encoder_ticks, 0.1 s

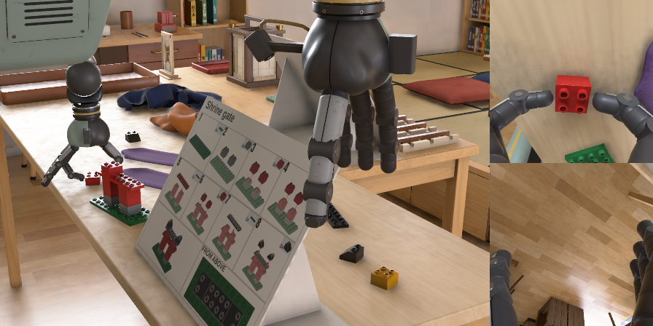R joints 39 137 -54 140 -60 18 75, 202 -503 1115, 1 -1 -100, 82 58 0, 126, tips 0 -75 145, 23 74 147, 0 74 147, -23 74 147. L joints 61 86 -113 108 -39 -16 -97, 272 486 788, 1 0 -100, 93 -36 1, 37, tips 0 30 129, 23 -100 131, 0 -25 129, -23 -100 131. Torso joints 836. Base. Camera -175 -981 1336, 47 82 -32, 87 -50 -1
2493,3603,1430,3642,1371,2249,2899,126,0,-75,145,23,74,147,0,74,147,-23,74,147,2738,3026,758,3272,1608,1867,945,37,0,30,129,23,-100,131,0,-25,129,-23,-100,131,836,0,0,2048

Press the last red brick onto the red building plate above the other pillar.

2493,3602,1430,3642,1371,2249,2899,126,0,-75,145,23,74,147,0,74,147,-23,74,147,2735,3023,757,3268,1614,1867,943,27,0,23,127,23,-98,133,0,-17,127,-23,-98,133,836,0,0,2048
